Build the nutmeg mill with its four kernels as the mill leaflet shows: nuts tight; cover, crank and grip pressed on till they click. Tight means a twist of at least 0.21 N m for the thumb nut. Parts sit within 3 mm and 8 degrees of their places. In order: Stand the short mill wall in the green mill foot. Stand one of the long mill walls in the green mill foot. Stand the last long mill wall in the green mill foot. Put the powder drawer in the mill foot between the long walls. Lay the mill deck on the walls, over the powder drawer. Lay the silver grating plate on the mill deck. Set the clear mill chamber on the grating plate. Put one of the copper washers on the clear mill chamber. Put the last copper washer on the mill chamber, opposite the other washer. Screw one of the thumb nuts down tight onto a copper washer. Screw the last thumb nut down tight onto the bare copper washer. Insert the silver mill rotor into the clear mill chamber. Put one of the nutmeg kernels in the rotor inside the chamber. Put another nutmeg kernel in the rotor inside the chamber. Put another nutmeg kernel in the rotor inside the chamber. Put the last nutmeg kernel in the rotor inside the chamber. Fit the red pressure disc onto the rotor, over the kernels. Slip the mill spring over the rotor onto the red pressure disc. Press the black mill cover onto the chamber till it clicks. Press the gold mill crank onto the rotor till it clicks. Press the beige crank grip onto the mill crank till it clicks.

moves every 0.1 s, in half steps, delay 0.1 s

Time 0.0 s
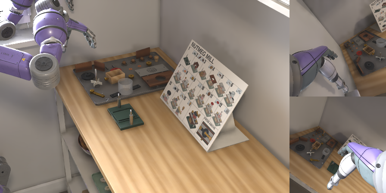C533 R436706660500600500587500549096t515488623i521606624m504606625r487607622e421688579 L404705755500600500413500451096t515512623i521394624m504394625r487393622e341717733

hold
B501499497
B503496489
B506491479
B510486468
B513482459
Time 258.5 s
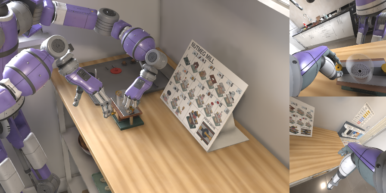C533 R461705552500600500593500464096t515488623i521606624m504606625r487607622e386681511 L489761634490599512577500564020t516471624i523435625m506436625r490460560e464695689

L494500499502616500500i500506499m500505498e518488397
L494498501504616499500
L494498501502612500500t500489497i500504499m500503499r500499499
L496498501502580500500t500496499i499501499m500501499r500499500
L499500502502538500500t500501500i499499500m500499500r500500501
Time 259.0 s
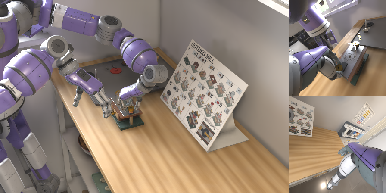C533 R461705552500600500593500464096t515488623i521606624m504606625r487607622e387681511 L489761633503599514597500477020t515472624i524436625m506437625r490459558e467693671

L500500502502474500500t500501500i500499500m500499500
L502500501502420500500t500501500i500498500m500498500e499504531
L502500501500394500500t500501500i500497500m500497500
L503500503500388500500i500499500m500498500
L503500503500386500500t500501500m500498500r500500501e485506598
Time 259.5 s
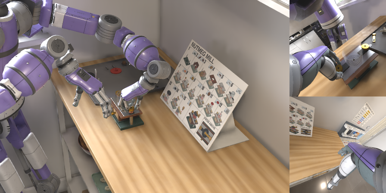C533 R461705552500600500593500464096t515488623i521606624m504606625r487607622e386681511 L488761634494599515593500537026t515474624i523433625m506433625r491460559e466694680

L503500503500388500500t500496500i500502500m500502500r500500507
L503500503498388500500t500494500i500504501m500504501
L503500503498388500500e460494615
L501498504498404499500t500497499i500500499m500501499
L500498502498424499500t502492498i499503498m500503498r500500499
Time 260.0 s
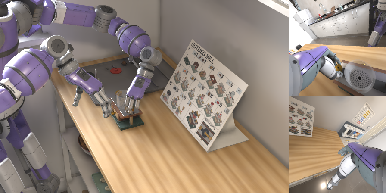C533 R461705552500600500593500464096t515488623i521606624m504606625r487607622e386681511 L489761634485599504520499598022t514471625i524435626m506435626r490460566e458693707

L500498500498464500500t503488496i499505498m500505497r500500497
L500500498498510500500t503487496i499506498
L500500498500560500500t503489497m500505498r500500497
L497500497500598500500t503488497i499507498m500505498r500500497e540508410
L497500497500612500500t502489498
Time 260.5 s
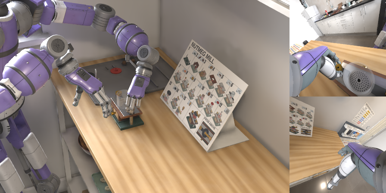C533 R461705552500600500593500464096t515488623i521606624m504606625r487607622e386681511 L489761634486599507543500590020t515470624i523434625m506436624r491460561e460694701

L495498497500618500500t502488497r500500497
L493498498502620501500t501487496e527494382
L494500499502618501500t501486496r499499497
L494500501502614500500m500504499
L494498501502612500500t501489497i500505499m500503499e505484437
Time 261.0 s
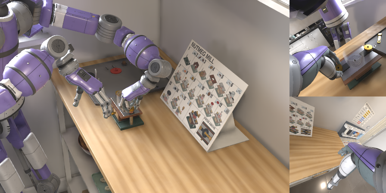C533 R461705552500600500593500464096t515488623i521606624m504606625r487607622e387681511 L489761633499599515600500504020t515471624i523435625m506437624r490459557e466694674

L497498503502582500500t500496499i500502500m500501500r501501501
L499498502502538500500t500501500i500499500m500499500
L500500502502472500500i500498500m500498500
L502500501502418500500t500501500i500498500m500497500
L503502503502394500500t500501500i500498500
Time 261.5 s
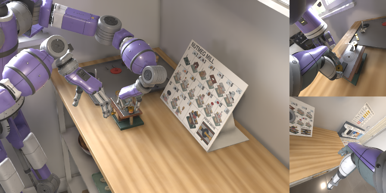C533 R461705552500600500593500464096t515488623i521606624m504606625r487607622e386681511 L488761633500599516600500496025t514474625i523434625m506435624r491460558e467693672

L503502505500386500500i499500500e493506582
L503500503500388498500
L503498503500386500500t500495500i501501501m501501501r499500508
L503502503498386500500i501503501m501503501
L503500503498388500500t500498500i501504500m500504501e462492614
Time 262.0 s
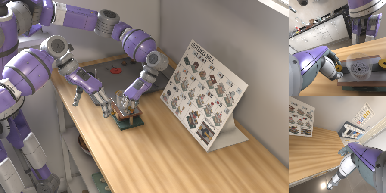C533 R461705552500600500593500464096t515488623i521606624m504606625r487607622e386681511 L489761634487599510554499584023t515472625i523434626m507434626r490460564e461695697

L501498504498402500500t501496499i500502499m500502499r500500501
L501498504498424500500t502490497i499503498m499504497r500500498
L500500502498466499500t502486496i499504498m499506496r500500497
L500500500498510499500i499506498m500507497r500500497
L501500498500558500500t502487496i499507498r500500497
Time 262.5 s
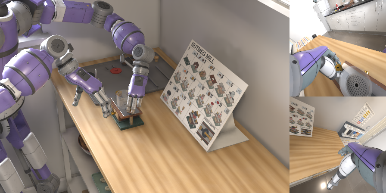C533 R461705552500600500593500464096t515488623i521606624m504606625r487607622e386681511 L489761634485599502510500599020t515470624i524435625m506434625r490460563e456693710

L499500496500596500500r500500497e540508410
L499498496500614500500m500507498r500500497
L497498497500616500500r500499497
L495500497502618500500
L495498497502618500500r500499498e519488392
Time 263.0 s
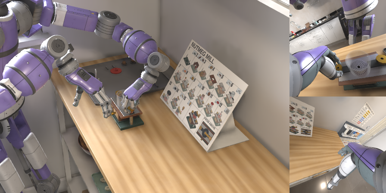C533 R461705552500600500593500464096t515488623i521606624m504606625r487607622e386681511 L489761634493599513589500546020t516470624i524436625m506435625r490459558e465695683

L496498499502618500500
L496498501502608500500t499486496i499505499r500499498
L496498501504570499500
L498498500504524499500
hold
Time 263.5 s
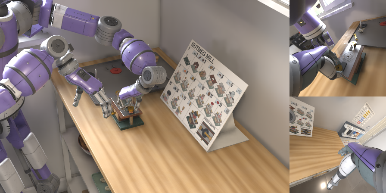C533 R461705552500600500593500464096t515488623i521606624m504606625r487607622e386681511 L489761634504599515596500473020t516471624i523436625m506436625r490458556e466693669

hold
L498498500500510500500t499489497i500504499m500504498r500499500
L498500500500512500500t500496499i500501499m500501499r500499500
L499500502501468498500t500501500i500499500m500499500r500501500e501498512
L500500502501418498500t500501500i500499500m500499500r500501500
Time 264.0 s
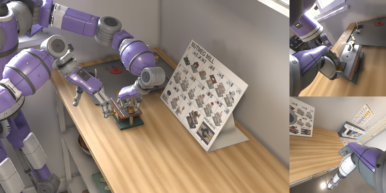C533 R461705552500600500593500464096t515488623i521606624m504606625r487607622e386681511 L488761634503599516598500479022t515472624i524435625m506435625r490457556e467692669

L502500501500394500500t500501500i500498500m500498500
L503502503500390500500t501501500i500497500m500497500e493508582
L503500505500388500500
L503500503500386500500t500496500i500502501m500502501r500502510
L503500503500384500500t500495500m500504501e467500619
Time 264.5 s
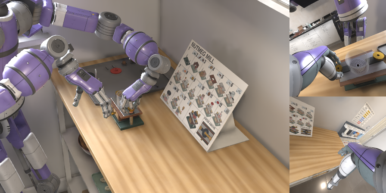C533 R461705552500600500593500464096t515488623i521606624m504606625r487607622e386681511 L489761634490599513577499563027t515474625i524432625m506432625r490458556e465694685

L503500503498390499500t500499500i500505500m500504500
L501500504498402499500t501496499i500501499m500501499
L499498504498424500500t501491498i499503499m500504498r500499498
L500498502498466500500t501486496i499506498m500506497r500500497
L500500500498510500500t502486496i499507498r500500497e504496493
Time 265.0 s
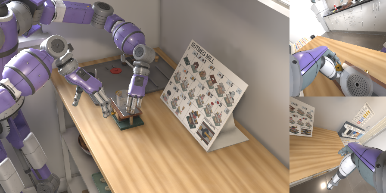C533 R461705552500600500593500464096t515488623i521606624m504606625r487607622e387681511 L489761634484599502505499600021t514470624i524435625m506434625r490459564e455693711

L501500498500560500500t502488497m500506498r500500497
L499500496500596500500t501491498m500505499r500500497
L497500497500614500500r500500497
L497500497500616500500t500489497m500505498r500499497e536498384
L495500497500618500500t501487496i499507498m500506498r500499497
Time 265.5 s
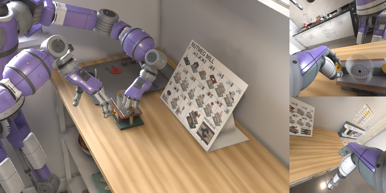C533 R461705552500600500593500464096t515488623i521606624m504606625r487607622e387681511 L489761634490599511577500564020t515471624i524436625m506435625r490459559e464695689

L496498499502618500500t501486496
L496498499502618500500r500499498e511486409
L496500501502610500500t500489497i499505499m500504499
L496500501504580499500t500496499i500502499m500501499r500500501
L496500501504538499500t500501500i500499500m500499500
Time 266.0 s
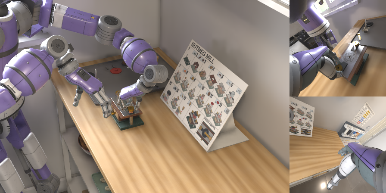C533 R461705552500600500593500464096t515488623i521606624m504606625r487607622e386681511 L489761634504599515596500473020t516471624i524436625m506436625r490458557e467692669

L500500500502474500500t500501500m500498500
L502500501500418500500t499501500i500498500m500497500
L503500503500392500500t499501500i500497500m500497500e498508560
L503500505502388500500t501501500i500498500
L503500503500388500500
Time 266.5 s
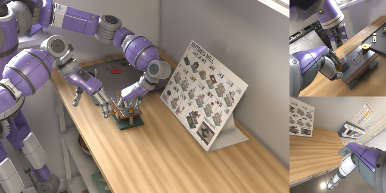C533 R461705552500600500593500464096t515488623i521606624m504606625r487607622e386681511 L489761634494599516593500537027t515474625i525433625m506432625r490458558e466694680

L502500501498388499500t500495499i499502500m500502500r500501508e478504610
L503500503500386498500i499504500m500504500
L503500503498390500500t500498500m500504500r500501506
L501500504498404500500t500498500i500499500m501500500e461488594
L501498504498424499500t501493498i500501499m500503498r500500499
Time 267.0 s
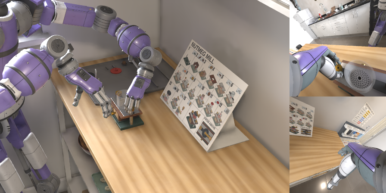C533 R461705552500600500593500464096t515488623i521606624m504606625r487607622e386681511 L489761634484599504520499598023t515472624i524435625m506434626r490460566e458694707

L500498502498466499500t501488497i499505499m500506498r500500497
L500500500498512500500t502487496i499507498m499506498
L500500498500560500500t502490497r500500497
L499500496500596500500t501492499i499506499m500504499r500500497
L497500495500612500500t501492498i499506499e543504389
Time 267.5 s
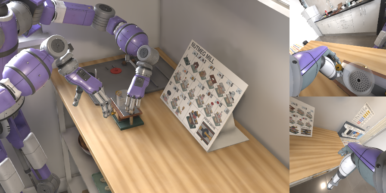C533 R461705552500600500593500464096t515488623i521606624m504606625r487607622e386681511 L489761634486599507543500590020t515470624i524434625m506435625r490460561e460695701

L497500497500616500500t501490497i499507498r500499497
L496500499502618500500t501487496m500504498
L496500499502616500500r500499497
L496500499502616500500e512486413
L496500501504612499500t501490497i499505499m500503499
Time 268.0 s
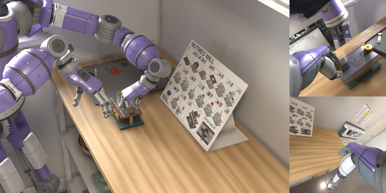C533 R461705552500600500593500464096t515488623i521606624m504606625r487607622e386681511 L489761634497599514599500515020t515471624i524435625m506436624r490459558e466695678

L496498501504580499500t500496499i500501500m500501500r500500501
L498498500502536500500t500501500i500499500m500499500
L500500502502472500500i500499500m500498500
L502502501502418500500t499501500i500498500m500497500e498506533
L502502501500394500500t500501500i500498500
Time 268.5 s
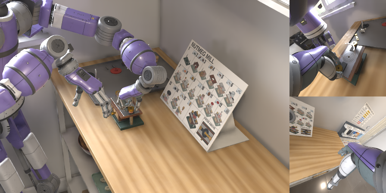C533 R461705552500600500593500464096t515488623i521606624m504606625r487607622e387681511 L488761633500599516600500496025t514474624i524434625m506434624r490458558e467693671

L503500503500388500500i500499500
L503500503500386498500e483506601
L503500503500386498500t500497500i500502500m500501501r500501508
L503498503498386500500t500495500i500504500m500503501
L501500504498388500500t500498500i500504500m500504500e462494612
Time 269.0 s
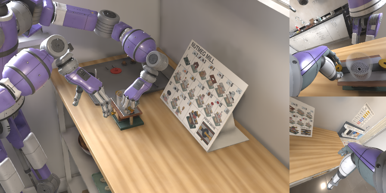C533 R461705552500600500593500464096t515488623i521606624m504606625r487607622e386681511 L489761634487599510555499584023t515473624i524435625m506434625r490460565e461695697

L501498504498402500500t501498499i500499500m500500499
L501500504498426500500t501493498i499501499m500503498r500500499
L502500501498464499500t502488497i499504499m500506498r500500497
L500500500498508499500t501487497i499507498m500507498
L500500498500560500500t501490498m500505499r500500497
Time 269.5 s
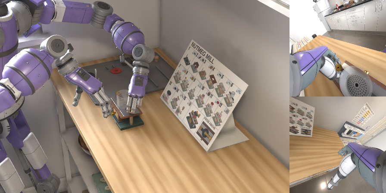C533 R461705552500600500593500464096t515488623i521606624m504606625r487607622e386681511 L489761634485599502509500600020t515470624i524434625m506435625r490459564e456693710

L499500496500598500500t501493499i499506499m500504499r500500497e541508408
L499500496500614502500t501492498
L497500497500616500500t501490497i499506498m500504498r500500497
L495500497500616500500t500488497i499507498m500505498
L496500499502618500500t500487496r500499497e520488394
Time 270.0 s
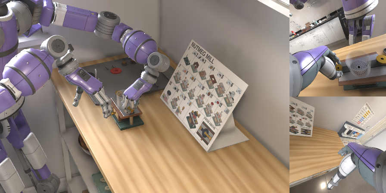C533 R461705552500600500593500464096t515488623i521606624m504606625r487607622e386681511 L489761634493599513589501545020t515471624i524435625m506436625r490459559e465695683

L496500499504616499500
L496500499502612500500r500499498
L496498501502572500500r500499498
hold
L498500500502504500500
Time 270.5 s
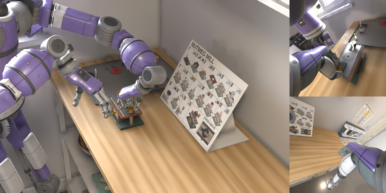C533 R461705552500600500593500464096t515488623i521606624m504606625r487607622e386681511 L489761634504599515596500473020t515471624i524436625m506436624r490458556e466693669

hold
hold
L499500502502510500500t500490497i499504498m500502499r500499500
L499500502500512500500t500496500i500501500m500501500r500499500
L500500500500468498500t500501500i500499500m500499500r500501500e501498514
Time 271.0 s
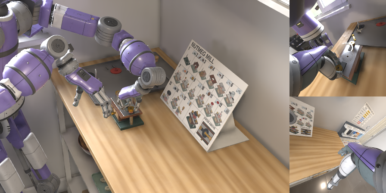C533 R461705552500600500593500464096t515488623i521606624m504606625r487607622e386681511 L489761634504599515595501469020t515471624i523435625m506436624r490457556e466693669

L502500501501418498500t500501500i500499500m500498500r500501500
L503500503502394500500t500501500i500498500m500498500
L503502505500386500500t501501500i500497500m500497500e494508584
L503502503500388500500i500498500m500498500
L503500503500386500500t500496500i500502501m501502501r500502510
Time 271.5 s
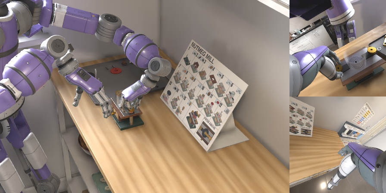C533 R461705552500600500593500464096t515488623i521606624m504606625r487607622e386681511 L489761634491599514583500555027t515474625i524432625m506433625r490458556e465695685

L503498503500388498500t500495500i500504501m501504501
L503498503498388499500t500498500i500505500m500504500r500501508e460492615
L501500504498400500500t500496499i500501499m500501499
L501500504498424500500t501490497i499503498m499504497r500500498
L500500502498464500500t502486496i499505498m500507497r500500497
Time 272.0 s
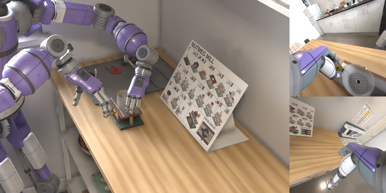C533 R461705552500600500593500464096t515488623i521606624m504606625r487607622e386681511 L489761634484599502508499600021t515471624i524435625m506434625r490460565e456693710

L500498500498510499500t502487496i499506498m500508497r500500497
L501498498500560500500r500500497
L499500496500598500500r500500497e542508410
L499500496500612500500r500500497
L497498497500616500500t499488497r500499497
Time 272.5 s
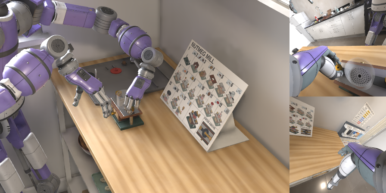C533 R461705552500600500593500464096t515488623i521606624m504606625r487607622e387681511 L489761634488599510562500578019t517470624i524436625m506435625r490460560e462695695

L495498497500616500500e525492385
L495498497502618500500
L496498499502618500500t499486496r500499498
L496498499502612500500t499490497i500503499m500505498
L496498501504580499500t500496499i500501500m500501500r500501500e506486464
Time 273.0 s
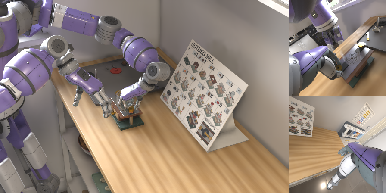C533 R461705552500600500593500464096t515488623i521606624m504606625r487607622e386681511 L489761634501599514600500494019t517471624i523437625m506436625r490458557e466694673

L498500500504538499500t500501500i500499500m500499500r500501501
L500500500502474500500i500498500m500498500
L502500500500418500500t499501500i500497500m500497500r500500501
L502500501500394500500t499501500m500497500
L503500503502388500500m500499500e493508582
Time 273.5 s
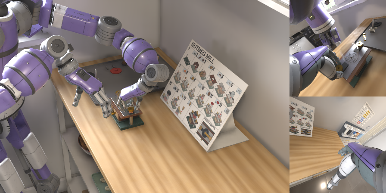C533 R461705552500600500593500464096t515488623i521606624m504606625r487607622e386681511 L489761633497599516598500518026t516474625i524433625m506432625r490459558e466695675

L503500503500390500500i500501500
L503500503500388500500t499498500i500501501m500502501r500501508
L503500505500386498500i500503501m500504501e467498619
L501500504498388499500i500504500m500505500r500500506
L499500504498404500500t500494499i500502499m500502499r500499501
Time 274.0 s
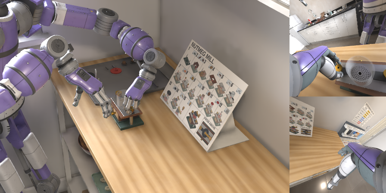C533 R461705552500600500593500464096t515488623i521606624m504606625r487607622e386681511 L489761634485599507536499593023t515473625i524435626m507435626r490460566e459695703

L501498504498424500500t501488497i499503499m500503498r500499498
L502498501498468499500t501484495i499505498m499507496r500500497
L502500500498512499500t501489497m499507497r500500497e504496493
L501500498500560500500t501492498i499504499m499506498r500500497
L501500496500598500500t500490498i499505499m500506498r500500497
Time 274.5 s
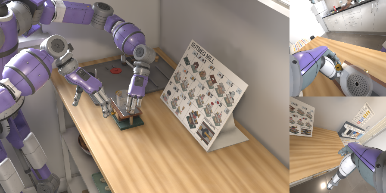C533 R461705552500600500593500464096t515488623i521606624m504606625r487607622e386681511 L489761634485599505524499597020t516469624i524435625m506434625r490459562e458694706

L499500496500614500500t499489497m500507498r500500497
L497498497500618500500t498488496i499506498r500499497e537496382
L497498497500616500500r500499497
L495500497500618500500
L495498497502618500500r500499498e509486411
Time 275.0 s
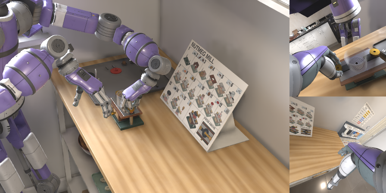C533 R461705552500600500593500464096t515488623i521606624m504606625r487607622e387681511 L489761634496599514596500527019t516470624i523437625m506435625r490458558e466695678

L495498497502614500500t499490497i500503499m500504498
L496498499502584500500t500496499i500501500m500501499r500500501
L498498499502538501500t501500500i500499500m500499500
L500498500502474501500t500501500i500498500m500498500
L502500500500420500500t499501500i500498500m500497500e500506533
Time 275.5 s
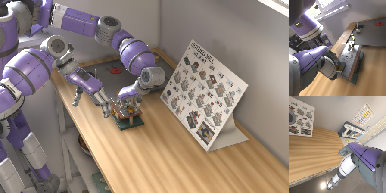C533 R461705552500600500593500464096t515488623i521606624m504606625r487607622e386681511 L489761634504599515596500472022t517472624i523436625m506435625r490458558e466693669

L502500501500394500500t499501499i500497500m500497500
L503500503500390500500
L503500503500388500500i500499500e485506598
L503500503500388500500t499501501i500501501m500502501r500502508
L503500503500390498500t499502501i500502501m500504500
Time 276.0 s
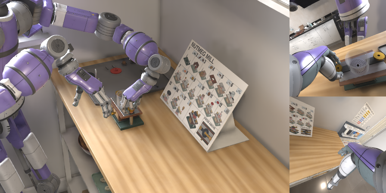C533 R461705552500600500593500464096t515488623i521606624m504606625r487607622e386681511 L489761634489599512569499572027t516474624i523433625m506432625r490459560e463695691

L501500504498392499500i500504500m500505500e460494613
L499498504498404499500t500497499i500501499m500501499
L499500502498424500500t500492499i500503499m500503499r500499499
L500500502498468500500t501487497i499505499m500506498r500500497
L500500502498512500500t501487497i499506499m500507498r500500497
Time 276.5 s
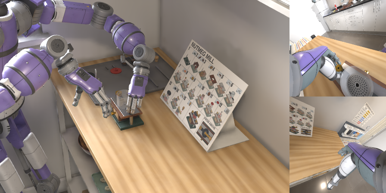C533 R461705552500600500593500464096t515488623i521606624m504606625r487607622e386681511 L489761634484599502504499600022t515471624i524435625m506434625r490460565e456693710

L500502498500560500500i499506498m500507497r500500497
L499502496500596500500t501488497i499508498m500508497r500500497e540508412
L497502497500614500500i499507498r500500497
L498500499500616500500t500488497r500499497
L496500499500620500500r500499497
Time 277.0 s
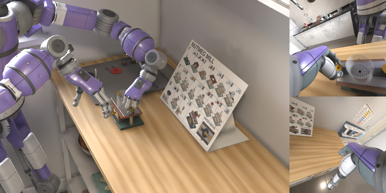C533 R461705552500600500593500464096t515488623i521606624m504606625r487607622e387681511 L489761634489599511570500572020t516470624i523436625m506435625r490460560e462695695

L496500499502618500500e518486395
L496500499502618500500t499487497r500499498
L496500501502608500500
L498500500502570500500
L498500500502526500500t499486496i500505499m500506498r500499499
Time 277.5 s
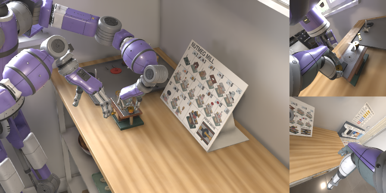C533 R461705552500600500593500464096t515488623i521606624m504606625r487607622e387681511 L489761634503599515597501476020t516471624i523437625m506436625r490458557e466693670

L498500500502506500500
Lt498488496i499504499m500505498
L500500500502502500500t499490497i499503499m500504498
L498502500500510500500t500497499i500501499m500501499
L498502500500512500500t500501500i501500500m500499500
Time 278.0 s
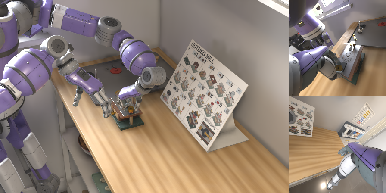C533 R461705552500600500593500464096t515488623i521606624m504606625r487607622e386681511 L488761634504599515595501470021t516472624i524436625m506436625r490457556e466693669

L500500502500468498500t500501500i500499500e501498512
L502500500500418498500t500501500i500498500m500498500
L504502501500392500500t500502500i500497500m500497500
L503502503500388502500i500497500e493510580
L503500503500390500500t500502500i500498500
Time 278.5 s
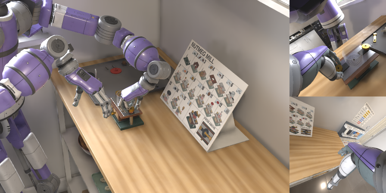C533 R461705552500600500593500464096t515488623i521606624m504606625r487607622e386681511 L489761634494599515593500536027t516475624i524433625m506432625r490457556e466695680

L503498503500386500500t499497500i500502500m500502500r500503510
L503498503498388499500t499495500i500504500m500504500e466500615
L503500503498390499500t499495500m500504500
L501500504498404500500t500499500i500499500m501500500
L499500502498426500500t501495499i499501500m500502499
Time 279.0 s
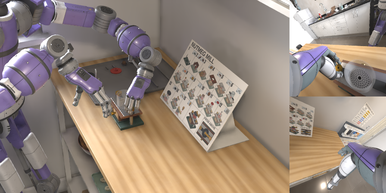C533 R461705552500600500593500464096t515488623i521606624m504606625r487607622e386681511 L489761634485599506527499596022t515472625i524435625m506434626r490460565e459695703

L500498502498468499500t501490497i499504499m500506498r500500497
L502500500498510499500t501487496i499506498m499507497
L501500498500558500500t501490497i499505498r500500497e527504450
L499500496500596500500i499505499m500506498r500500497
L499500496500616500500t500490497i499506499
